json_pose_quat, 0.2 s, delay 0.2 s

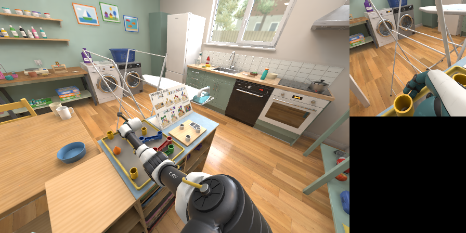R 725 -446 852, 60 34 -72, 49 -87 0, 47, tips 15 16 124, 23 78 125, 6 78 125, -10 40 66, -22 39 60. Base. Head -57 31. Camera 77 -80 1419, 42 -72 -56, -84 -54 6
{"arm": {"position": [0.725, -0.446, 0.852], "rotation": [0.096, -0.898, -0.234, -0.361], "gripper": 0.047, "thumb": [0.015, 0.016, 0.124], "index": [0.023, 0.078, 0.125], "middle": [0.006, 0.078, 0.125], "ring": [-0.010, 0.040, 0.066], "little": [-0.022, 0.039, 0.060]}, "base": [0.000, 0.000, 0.000], "head": [-1.001, 0.549]}

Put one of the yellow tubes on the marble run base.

{"arm": {"position": [0.726, -0.445, 0.850], "rotation": [0.096, -0.898, -0.233, -0.361], "gripper": 0.038, "thumb": [0.015, 0.021, 0.124], "index": [0.023, 0.073, 0.125], "middle": [0.006, 0.074, 0.125], "ring": [-0.010, 0.040, 0.067], "little": [-0.021, 0.039, 0.060]}}
